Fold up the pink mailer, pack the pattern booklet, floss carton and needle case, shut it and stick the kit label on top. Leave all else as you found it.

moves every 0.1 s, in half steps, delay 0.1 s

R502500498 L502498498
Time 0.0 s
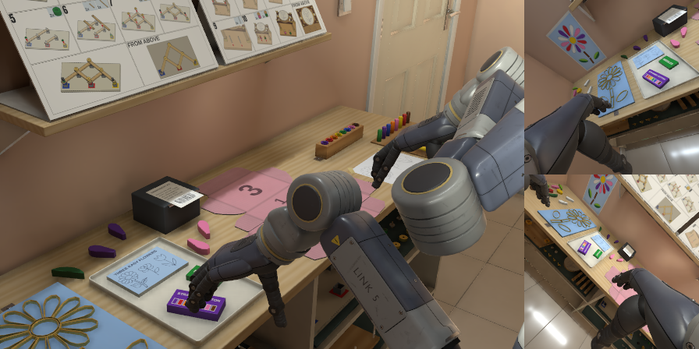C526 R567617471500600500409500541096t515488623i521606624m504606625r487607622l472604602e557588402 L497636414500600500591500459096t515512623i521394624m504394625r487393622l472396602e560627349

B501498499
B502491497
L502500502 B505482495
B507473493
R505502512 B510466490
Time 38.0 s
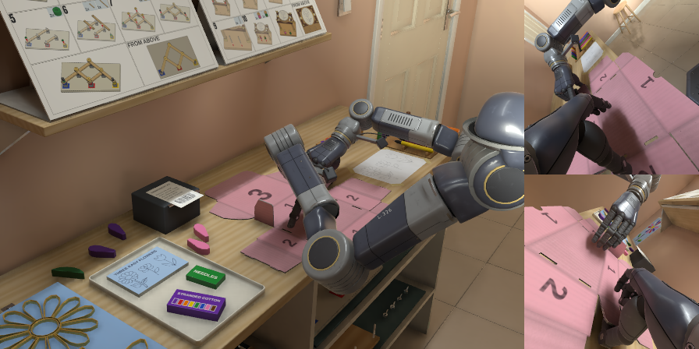C526 R540682595471595490435473430031t516516607i516578608m506544574r490540566l478539560e638650588 L531677546490599503439496421096t515512623i521394624m504394625r488394622l472396602e537647456

L504532498
L502528498
L500530498
R500496498 L500536498m500499502
R496482498 L500536498
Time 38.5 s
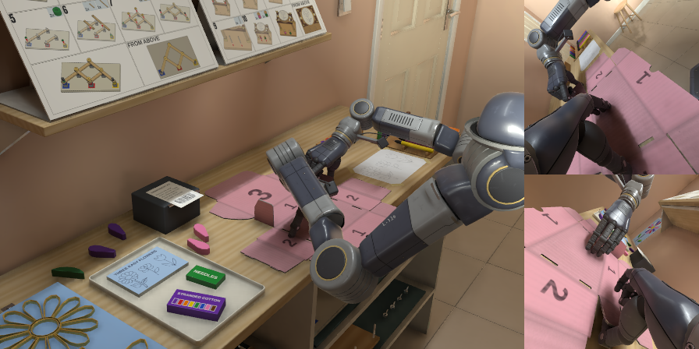C526 R541682594471595490435473429031t516516607i516578608m506544574r490540566l478539560e638650588 L531681546490599507439500421096t515512623i521394624m504395623r488394622l472396602e540650454

R492468494
R487462487498500504500 Lm500498503
R481462479494498508500 Lm499498504
R478470473489498509500
R476480469485498513500 Lt501499500
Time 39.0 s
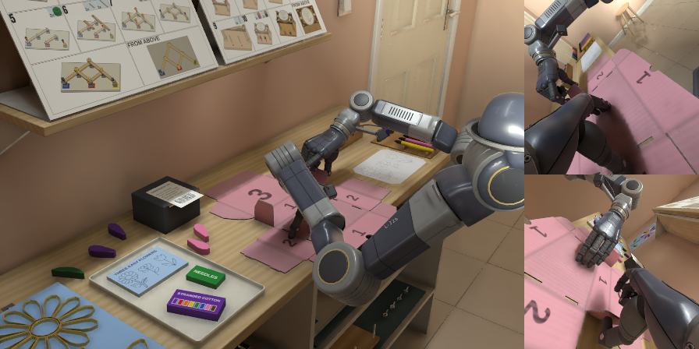C526 R537673589467593485437467430031t516515607i516578608m506544574r490540566l478539560e636649588 L531681546491599509439501421096t515513623i521394624m504395624r488394622l472396602e540650454

R474490466481496519500 Lm499497503
R474504466477494523500 Li501500500m499497503
R480520473474496525500t499500500
R485530479477496523500
R489534487485498515500 Li500499500m499496503
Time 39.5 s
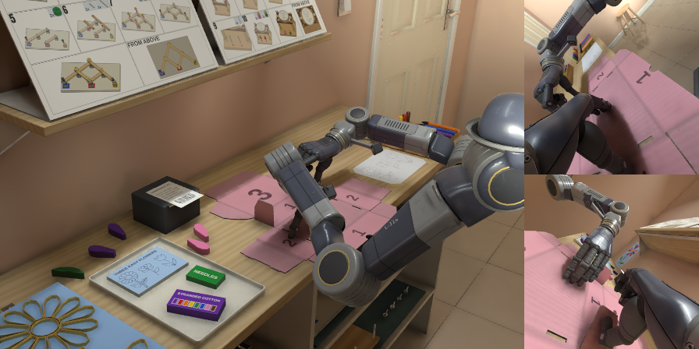C526 R530674580450579466449441437031t515516607i516578608m506544574r490540566l478539560e633654581 L531681546491599510439502421096t515512623i522395624m505394625r488394622l472396602e541650454

R494524496 Lm498496503
R504490508498500502500 Lt500498500
R511462517500500498500e509492517 Lm498496502
R515448523504500494500t501500500e513486525 Lt501498500
R523448521509500490500e517486525 Lt501497501m498496501
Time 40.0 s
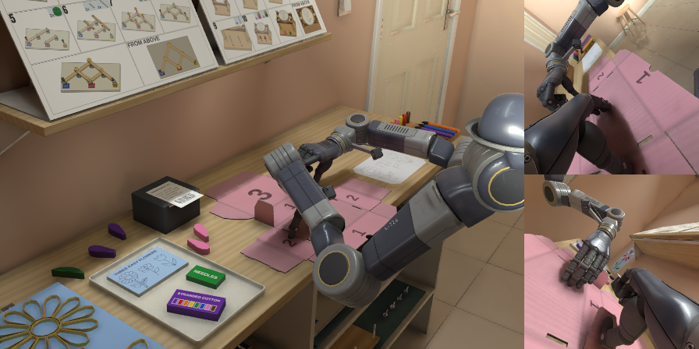C526 R531669581449579465450440438031t515515607i516578608m506544574r490540566l478539560e634653583 L531681546491599510439503421096t515511622i522394624m505394626r488394622l472396602e541650454

R539452512513502489500 Lt501496501
R560460498515500489500
R582476477
R594488464502496498500 Lm497497501
R599494458502494502500
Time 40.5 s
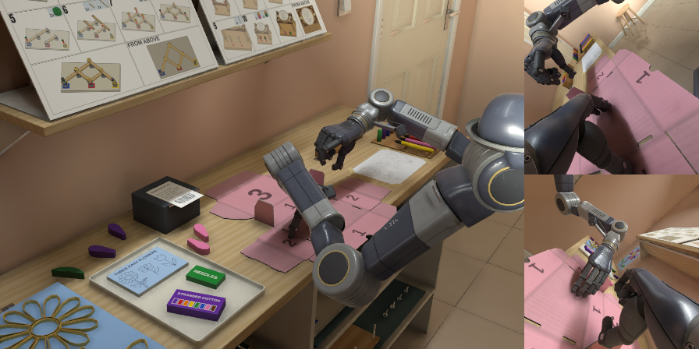C526 R550660578455585473446450432031t516515607i516578608m506544574r490540566l478539560e647659581 L531681546491599509439502421096t515511623i522394624m504393626r488394622l472396602e540650454

R593494459502494502500e561538456
R574496466 Lm497497501
R551498477500496500500
R525500491
Lm498497501
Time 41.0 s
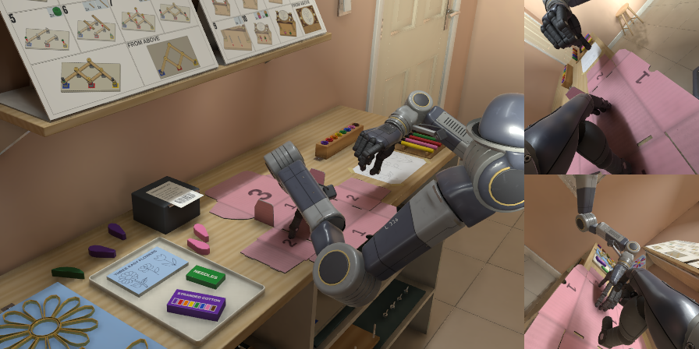C526 R568659569454585473449450430031t516515607i516578608m506544574r490540566l478539560e658666571 L531681546491599509439501421096t515510623i521394624m504393625r488394622l472396602e540650454

hold
Lt502497501
hold
hold
R498504504 Li499501500
R496506508 Lm499496502
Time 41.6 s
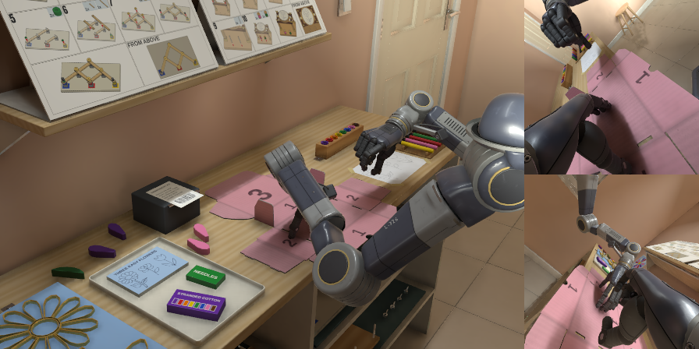C526 R568659569455585472449450430031t516515607i516578608m506544574r490540566l478539560e658666571 L531681546491599509439501421096t515511623i521394624m504394624r488394622l472396602e540650454

hold
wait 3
Lm499496503
hold
Li501500500
Rt501498504i500503505m500500504r500499501 Lt502498500m498496502
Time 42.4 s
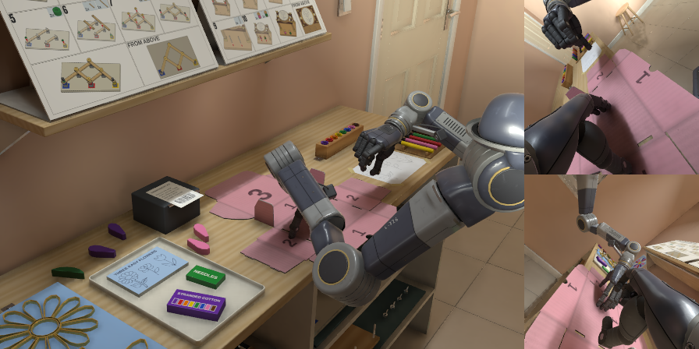C526 R567659570455585472449450430031t516515607i516578608m506544574r490540566l478539560e658666572 L531681546491599509439502421096t515510623i521395624m504394626r488394622l472396602e540650454

Rt503492512i501512514m499501520r500497512l501498505
Rt500482516i502521516m498528544r499507538l501501526
Rt498477511i504522509m498554545r496542554l497525546 Lt502497501
Rt499482505i505513503m499553529r498568541l492560538
Rt500490500m500537508l492559518 Lm498496501
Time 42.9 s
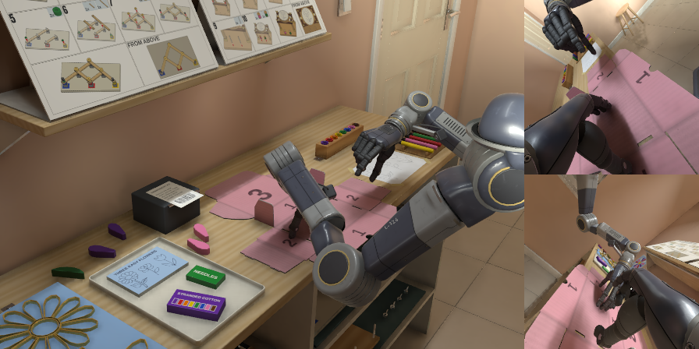C526 R567659570455585472449450430082t516495623i518603624m504580623r488560616l477549599e658666571 L531681546491599509439502421096t516510623i522394624m504394626r488394622l472396602e540650454

Rt499496499i502502500m500517500r500526501l496540497
Rr500510498l500515494 Lt501497501
Rl501507496 Lt501498501
Rr500504499e509494511
Re526484530 Lt501498500
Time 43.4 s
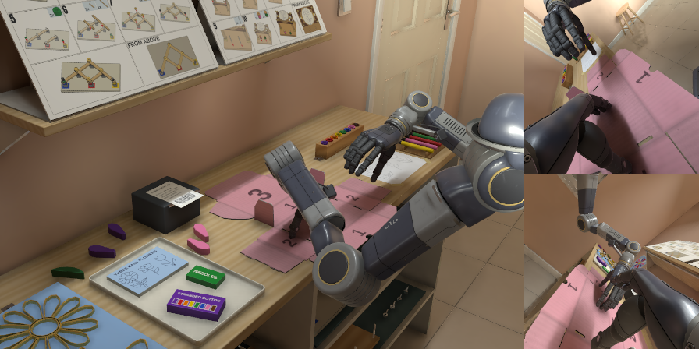C526 R567659570455585472449450430096t515488623i521606624m504606625r487606622l472603603e659665572 L531681546491599509439501421096t516510623i522394624m504394625r488394622l472396602e540650454

Re536474542
Re539466546
Re539460548
Re537454550 Lm498496501
Re535450550
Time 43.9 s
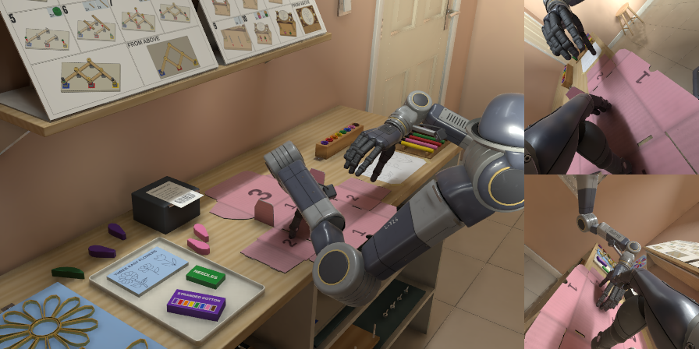C526 R567659570455585472449450430096t515488623i521606624m504606625r487607622l473603603e669655585 L531681546491599509439501421096t515510623i522394624m504393625r488394622l472396602e540650454

Re531444550
Re527438550
Re521434545 Le494492508
Re515432543
Re512428541
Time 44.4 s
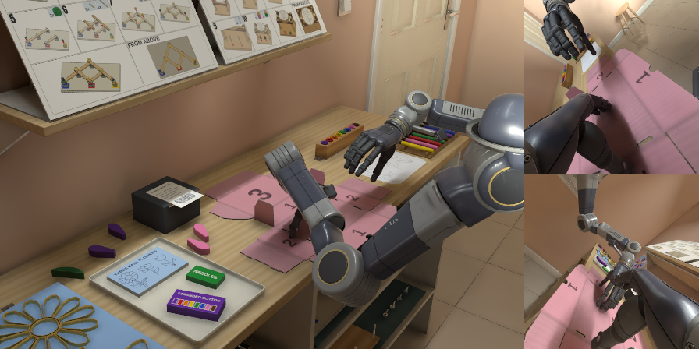C526 R567659570455585472449450430096t515488623i521606624m504606625r487607622l473603603e676638598 L531681546491599509439501421096t515510622i522394624m504394625r488394622l472396602e540650454

Re506428536
Re502430530
Re494428528
Re493444520
hold
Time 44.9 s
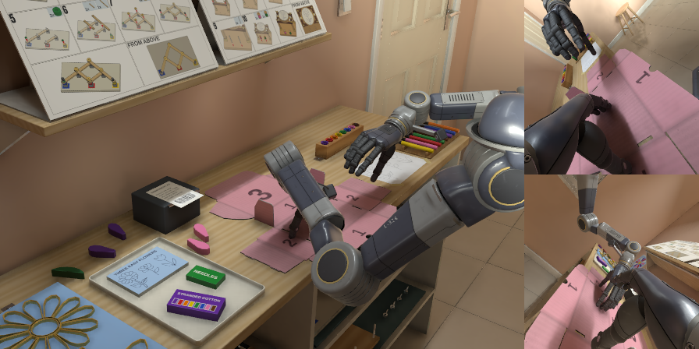C526 R567659570455585473449450430096t515488623i521606624m504606625r487607622l473603603e677619607 L531681546491599509439501421096t515510622i522394624m504394625r488394622l472396602e540650454

hold
hold
R502502496502498502500t500502501i500499501r500499500l499499501
R514500469509496511500t500515502i500491502m500491500r500491500l500492504e523522487
R526498437521496523500t500518502i500488501m500488500r500488500l500491505e543532477
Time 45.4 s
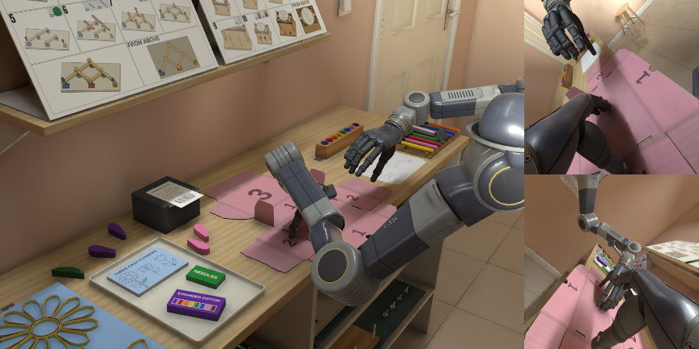C526 R568659568454584473451450428096t515489623i521605624m504606625r487606622l472603603e679620606 L531681546491599509439501421096t515510622i522394624m504394625r488394622l472396602e540650454

R533496416528494532500i500486501m500488500r500489500l500492504e550524475 Lm498495502
R538498404532492536500t500510500i500489500m500488500r500488500l500491503e545516477
R538512406532490536500t500510500i500489500m500488500r500488500l500488502e537520476
R533530416528492532500t500505500i500490500m500488500r500488500l500493501e530528474
R521556445519494521500t500503500i500496500m500495500r500495500l500495500e524548465
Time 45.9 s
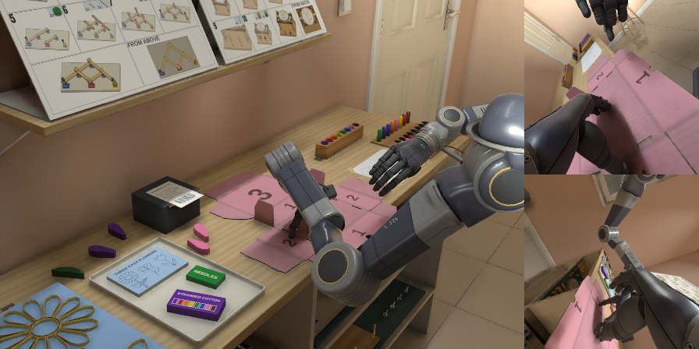C526 R577660544430571492470461413059t515511625i521585626m504585625r488586622l472585609e690627599 L531681546491599509439502421096t515510622i522394624m504394625r488394622l472396602e540650454

R512578475509496513500t500502500i500496500m500496500r500496500l500498500e523568451
R506590494
R502588506
R489570517t501512498i500493499m500495499
R480544525t500503499i500497499m500498499
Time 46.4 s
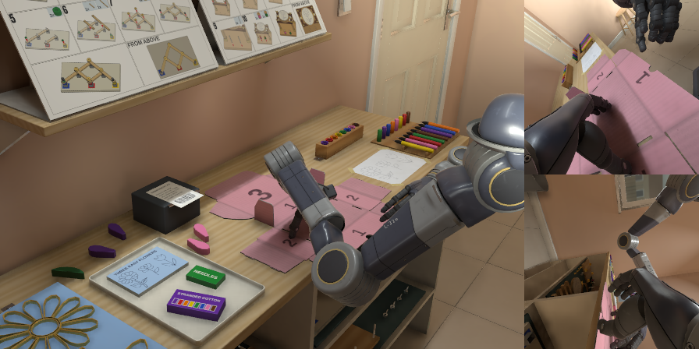C526 R578682540424565495475464410048t515516625i521578626m504579625r488580622l472582609e695645584 L531681546491599509439502421096t515510622i522394624m504394625r488394622l472396602e540650454

R480512525t500498500i500501500m500501500 Lm499495501
R487484521498498498500e487486521
R493468518496498498500
R493460520492498496500
R484456525488496491500t497498500
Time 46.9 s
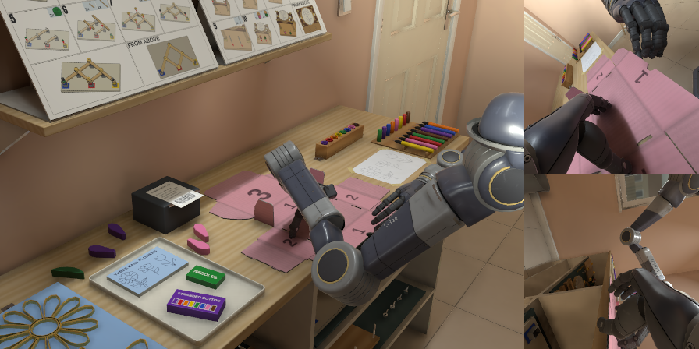C526 R576679544425566492476463410049t518515625i521579625m504580625r488580622l472582609e692643588 L531681546490599509439501421096t516509623i522394624m503393625r488394622l472396602e540649454

R476452531483496489500t495499500
R466454536471500478500t493499499e455472543 Lm502497501
R457460542462504466500t491499499e441466551
R447470545458508459500t490499499e431462550 Li499500500m503498501
R441482549461512456500t489497499 Lm504498501
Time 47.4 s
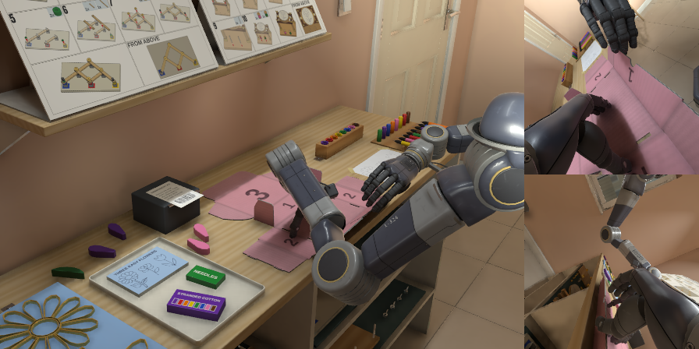C526 R569668551441576473466446423048t519517624i521579626m504580625r488580622l472582609e679634600 L531681547490599508440500420096t516508623i521394624m501392625r488394622l472396602e540649454

R439498548466512460500t490495500 Lm504499501
R443510545472508468500t492494500 Lt501500500m505499501
R456518537483506481500t493494500e452516499 Lm505500502
R470520526 Li500501500m506500502
R496498508500500498500t494493500 Li500502500
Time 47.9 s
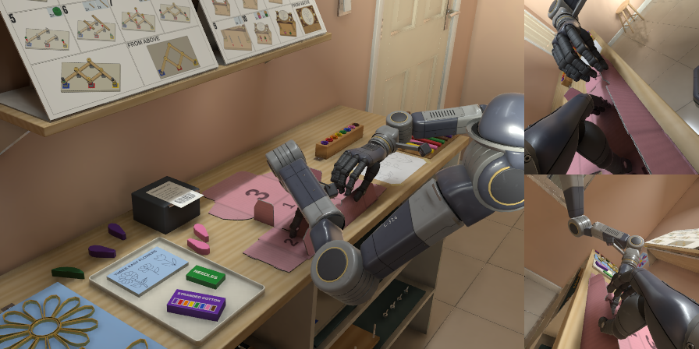C526 R557668560461582457444442440048t514517624i521579626m504580625r488580622l472582609e664633603 L531681547489599508440500420096t517508623i521394624m502392624r488394622l472396602e539649454

R519470489504496498500 Lt499500500i500503501m506501503
R537456478506490498500t495494500 Li500505502m506501503
R547456479506486496500e525458514 Li500507502
R556466505502488498500t498499500e540470506 Lm506502502
R562480536496490502500t501502500e555492493 Lt498499500i500506501m506502502
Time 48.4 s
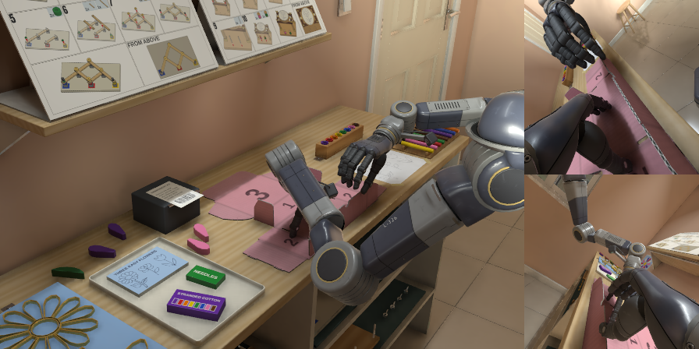C526 R565659557466584457448446434055t509510624i521579626m504580625r488580622l472582609e671625606 L531681547490599508440501420096t517509623i521397625m503392625r488394622l472396602e540650454

R559490548494494504500t505504500e553504487 Lt497499500i500507502
R550494543496496504500t505504500 Li500509502m506502502
R529498524t504503500 Li499510503
R508500506 Lm506502502
Lt497499500
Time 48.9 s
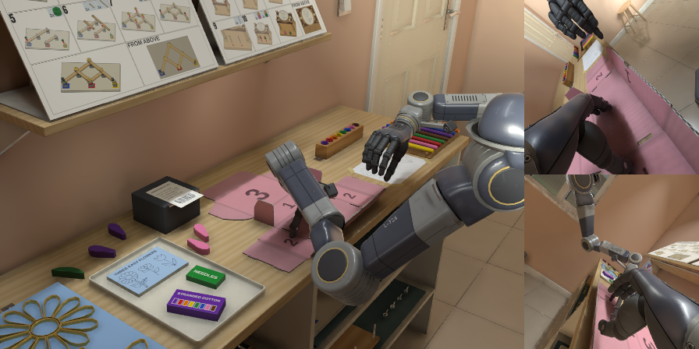C526 R578656566466582454452442434051t514514624i521579626m504580625r488580622l472582609e681626603 L531681547490599509441501420096t516509622i521399625m503393625r488394622l472396602e540650454

hold
Lm506502502
hold
Li500508501
R498500498
Lt498498500i500507501m507502501
